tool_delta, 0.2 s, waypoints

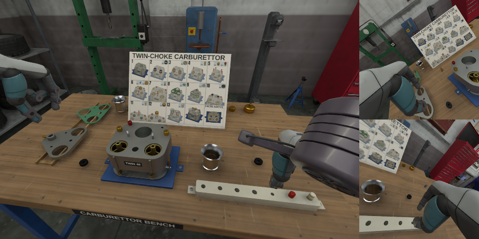R 230 345 245, 3 100 5, 54 -6 84, 10, tips 21 37 153, 24 80 155, 9 54 93. L -369 240 382, -1 100 0, -19 0 -98, 23, tips 21 -28 154, 23 -88 155, 8 -54 93. Camera 1284, -1 59 81, 100 1 0

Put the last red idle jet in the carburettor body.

R458505515499499509500t500500500i500500500m500500500 L500499500500500500501t500500500i500500500m500500500
